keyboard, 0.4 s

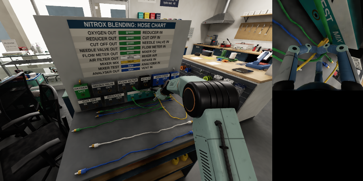R 182 500 698, -13 77 62, 76 -32 56, 1, tips 0 -8 134, 7 2 128, -4 9 134. Base. Head -17 32. Camera 562, 0 52 85, 100 0 0

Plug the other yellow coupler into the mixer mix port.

> a3 f1 w9 z13
